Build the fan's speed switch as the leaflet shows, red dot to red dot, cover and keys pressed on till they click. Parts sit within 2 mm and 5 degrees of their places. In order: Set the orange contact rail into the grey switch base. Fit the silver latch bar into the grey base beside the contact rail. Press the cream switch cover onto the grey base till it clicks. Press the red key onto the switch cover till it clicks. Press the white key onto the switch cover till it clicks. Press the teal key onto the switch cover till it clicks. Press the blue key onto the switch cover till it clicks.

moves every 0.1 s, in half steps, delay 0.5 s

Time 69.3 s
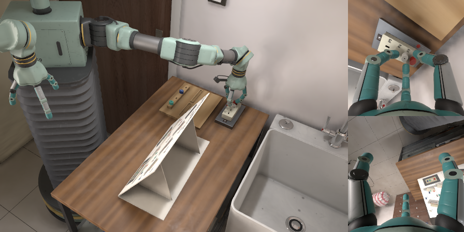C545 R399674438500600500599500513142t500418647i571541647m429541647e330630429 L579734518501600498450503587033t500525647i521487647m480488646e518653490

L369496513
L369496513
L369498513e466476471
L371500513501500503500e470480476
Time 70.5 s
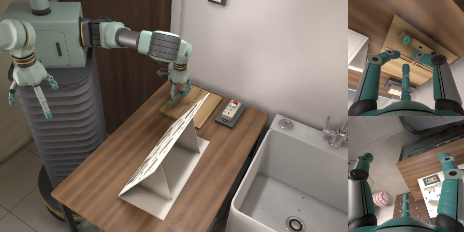C545 R399674438500600500599500513142t500418647i571541647m429541647e331630429 L515733523501600499450501587030t500523647i520489647m480488646e499636468

hold
L497506501500502500500
L497514501
L497520501
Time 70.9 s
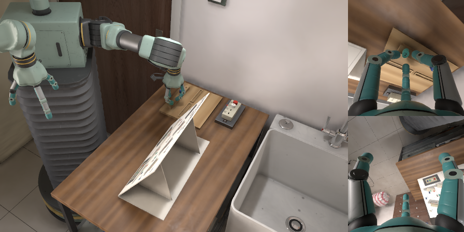C545 R399674438500600500599500513142t500418647i571541647m429541647e331630429 L511740524500600500450500587030t500523647i520489647m480488646e501641468

L496520503t500495500i496502500m503502500
L496516503t500489500i491505500m509506500
L496512503t500495498i495503498m505503498
Lt500497500i498501500m502501500
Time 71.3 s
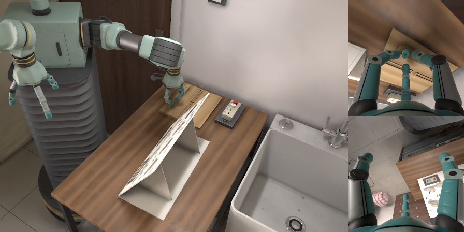C545 R399674438500600500599500513142t500418647i571541647m429541647e331630429 L511740524500600500450500587030t500523647i520489647m480488646e501641468

Lt500497499i498501499m502501499
Lt500491497i490506496m510505496
Lt500486493i482510490m517510490
Lt500484491i480512487m520511488
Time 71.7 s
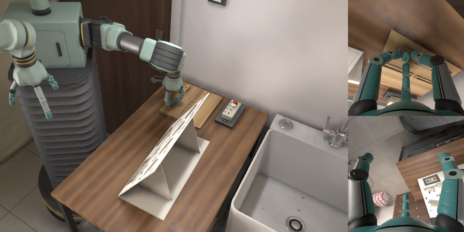C545 R399674438500600500599500513142t500418647i571541647m429541647e331630429 L510744524500600500451500587018t500516647i515491647m485491647e502645468

Lt500485492
hold
hold
L497490501
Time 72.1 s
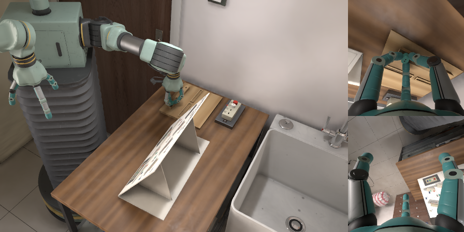C545 R399674438500600500599500513142t500418647i571541647m429541647e331630429 L510745524500600500451500587014t500514646i513492646m486492646e502646468

L497482501
L497474501
L496470503
L496460503m518509490
L502450501
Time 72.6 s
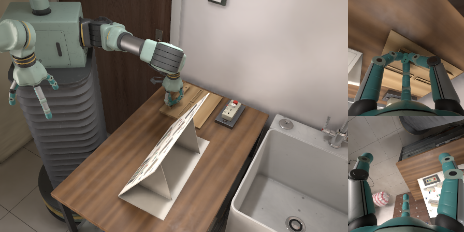C545 R399674438500600500599500513142t500418647i571541647m429541647e331630429 L510745524500600500451500587012t500513646i513493646m487493645e502646468

L522434498e479442500
L544428495
L578442489
L602466486500502500500
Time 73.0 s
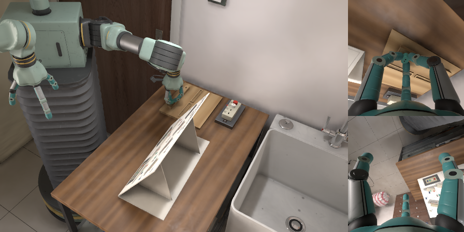C545 R399674438500600500599500513142t500418647i571541647m429541647e331630429 L510741524500600500451500587012t500513646i513493646m487493645e501643467

L619486480
L625494481m519508489
L625496481498500499500e531528522
L624496480e536528530
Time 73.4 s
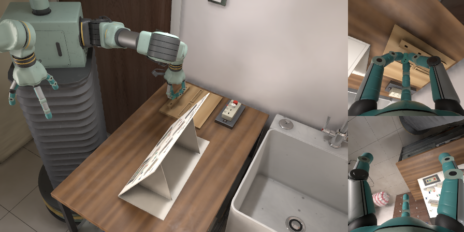C545 R399674438500600500599500513142t500418647i571541647m429541647e331630429 L515730523500600500451500587012t500513646i513493646m487493646e498632468

L622496479
L622496479497500496500
L624498480
L621500481
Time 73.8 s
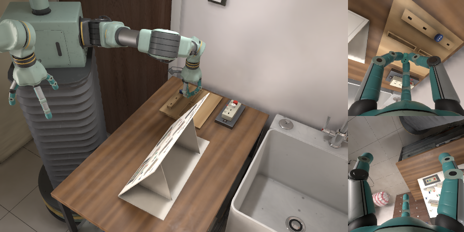C545 R399674438500600500599500513142t500418647i571541647m429541647e331630429 L535728520499600500452500587012t500513646i513493646m487493645e501636470

L614506481
L598514484
L570528489
L540536495497502498500
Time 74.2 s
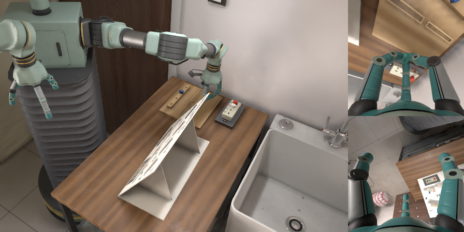C545 R399674438500600500599500513142t500418647i571541647m429541647e331630429 L557728516500600499451501587012t500513646i513493646m488493645e508642477

L515528497
L504514500
hold
hold
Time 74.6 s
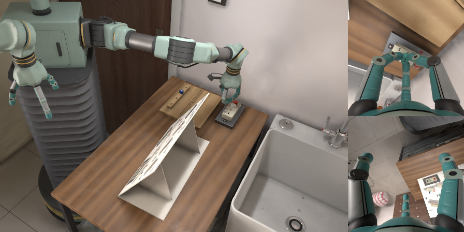C545 R399674438500600500599500513142t500418647i571541647m429541647e331630429 L575729513500600499451501587012t500513646i513493646m488493645e514649484

L496496503
hold
hold
L496504503499498497500
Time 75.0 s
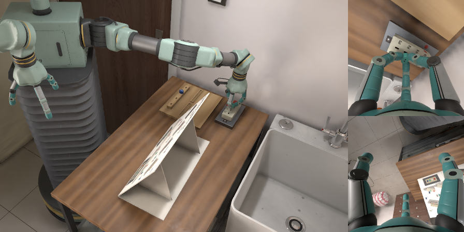C545 R399674438500600500599500513142t500418647i571541647m429541647e330630429 L580734512500600498452502588012t500513646i513493646m488493645e517654488

L496510503
L496516503
L498514503
L498510503
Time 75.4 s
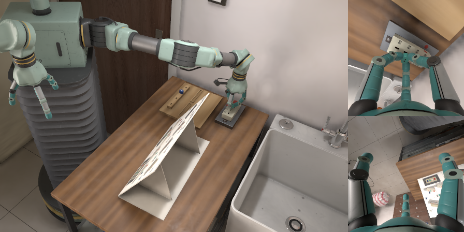C545 R399674438500600500599500513142t500418647i571541647m429541647e331630429 L580735512501600498452502588012t500513646i513493646m488493645e518654488

hold
L497498501
hold
hold
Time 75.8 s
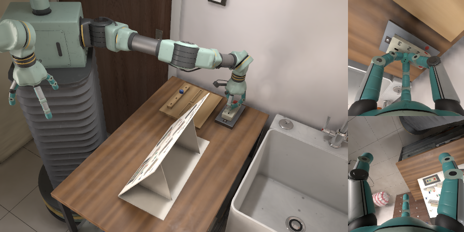C545 R399674438500600500599500513142t500418647i571541647m429541647e331630429 L580737512502600497451503587012t500513646i513493646m488493645e517655488

Lt501486493i479511487m519508489
hold
L497504501
L496512503
L496518503
L498516503
L499512502
hold
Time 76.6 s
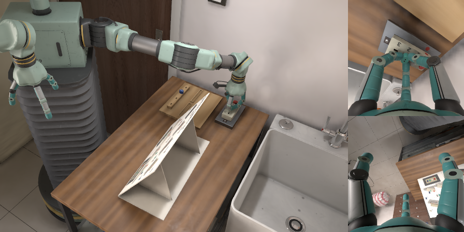C545 R399674438500600500599500513142t500418647i571541647m429541647e331630429 L580738512502600497451503587012t500513646i513492646m487493646e518657488

hold
hold
L497504501t500493497i489506495m510504495
L497498501t500500501i499500500m500500501
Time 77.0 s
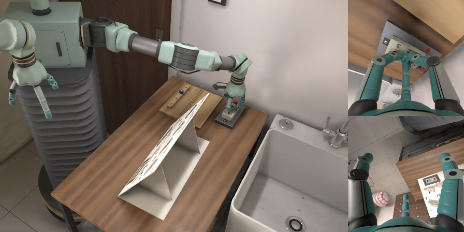C545 R399674438500600500599500513142t500418647i571541647m429541647e331630429 L580740512502600497451503587012t500513646i513492646m487493645e518658489

Lt500502500i501499500m499499500
Lt500503500i502499500m498499500
Lt500503499i503498499m497498499
Lt500507500i504497500m495497500
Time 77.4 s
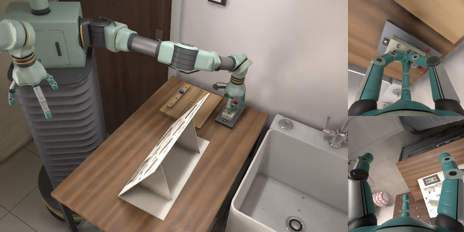C545 R399674438500600500599500513142t500418647i571541647m429541647e331630429 L580740512502600497451503587012t500513645i513492646m488493645e518659489

Lt500508501i504497501
L496492503t500509502i503499501m497498501e499492502
L495474504t500508502i502499501
L491456508
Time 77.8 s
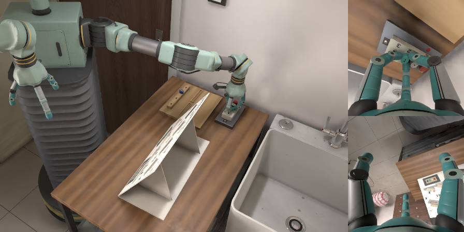C545 R399674438500600500599500513142t500418647i571541647m429541647e331630429 L580740512502600497451503587016t500515646i515491646m486492646e518658489

L462448522t500499500
L428454542503500499500
L399470558t500497500
L388482565502498501500
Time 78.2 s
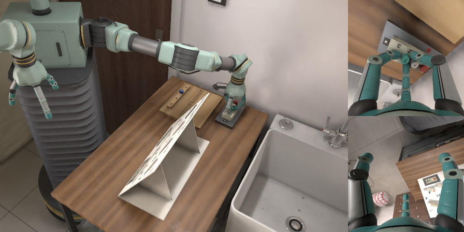C545 R399674438500600500599500513142t500418647i571541647m429541647e331630429 L580740512502600497451503587029t500523646i519489646m481489646e518657489

L383492569
L383496569503500504500
L383498570
L383498570e494468506
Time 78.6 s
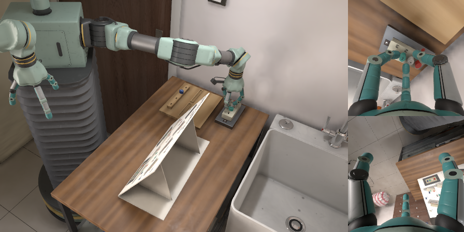C545 R399674438500600500599500513142t500418647i571541647m429541647e331630429 L575733515502600497451503587030t500525647i520488647m481489646e516650486

L383498569502498501500e499468513
L384500568
L393508564501498503500
L408522554
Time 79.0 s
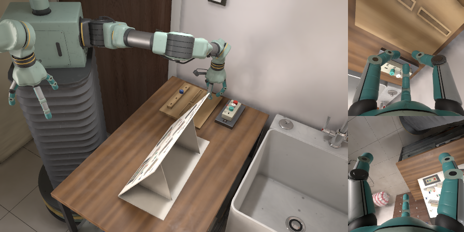C545 R399674438500600500599500513142t500418647i571541647m429541647e331630429 L556732526502600498451503587029t500523647i520488647m481489646e512642482

L437536538501500503500
L462544522502500501500
L483534509
hold
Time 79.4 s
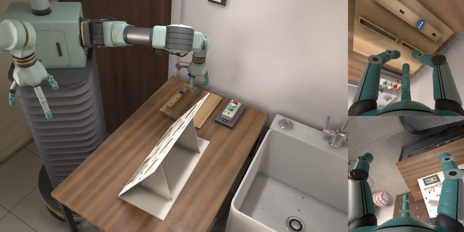C545 R399674438500600500599500513142t500418647i571541647m429541647e331630429 L534732539502600499450501587029t500523647i520488647m481489646e512635485

hold
hold
hold
L498506503
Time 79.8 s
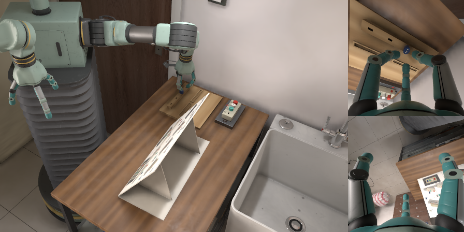C545 R399674438500600500599500513142t500418647i571541647m429541647e331630429 L524738545501600500450500587029t500523647i520488647m481489646e515639490

L501514503499500502500
L498520503
L499520502t500495500i496503500m503502501
L498516503t500491500i493504500m507504501
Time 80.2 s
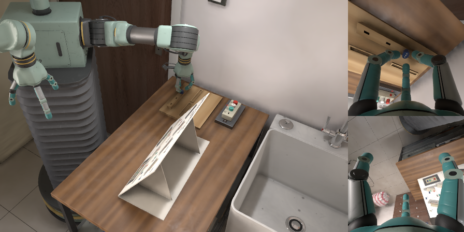C545 R399674438500600500599500513142t500418647i571541647m429541647e331630429 L523740545501600500450500587029t500523647i520488647m481489646e516640489

L497512501t500495498i494504497m506503498
Lt500497500i497502500m503502500
Lt500498499i498501499m503502499
Lt500491497i491505496m510506495
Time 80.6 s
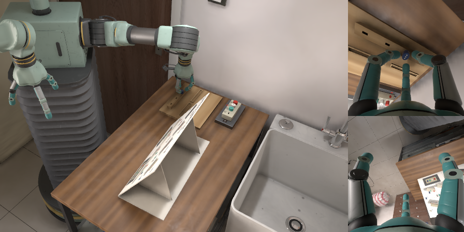C545 R399674438500600500599500513142t500418647i571541647m429541647e331630429 L523742546500600500450500587029t500523647i520488647m481489646e517642491

Lt500486493i483510490m517510489
L499498502t500489495i486508492m514508492
Lm513507493
Lm513506493
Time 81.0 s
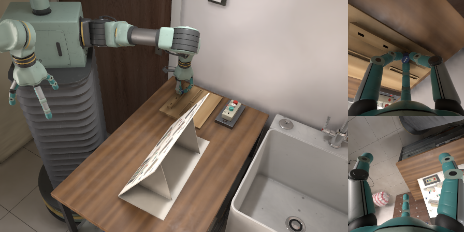C545 R399674438500600500599500513142t500418647i571541647m429541647e331630429 L523745545500600500450500587017t500517646i515492646m486492647e517643491

hold
hold
L498490503
L498480503
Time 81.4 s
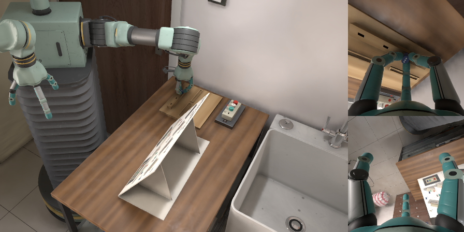C545 R399674438500600500599500513142t500418647i571541647m429541647e331630429 L523745545500600500450500587013t500514646i513492646m488494645e517643491

L497472501
L497468501
L497456501
L502442501
L523430483
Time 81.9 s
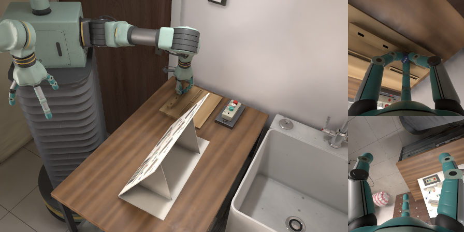C545 R399674438500600500599500513142t500418647i571541647m429541647e331630429 L523744546500600500450500587013t500514646i513492646m488494646e517643491

L550430464e466462463
L578448443
L597472430500502500500i487509492m513505493
L605490424
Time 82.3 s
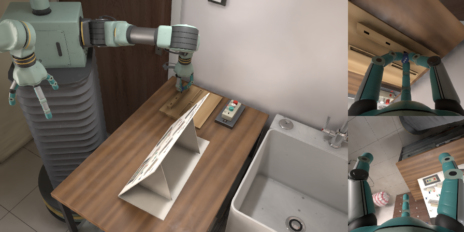C545 R399674438500600500599500513142t500418647i571541647m429541647e331630429 L523738545500600500450500587013t500514646i513492646m488494646e516640490

L609498421
L609498421
L606496422
L606496422498502499500
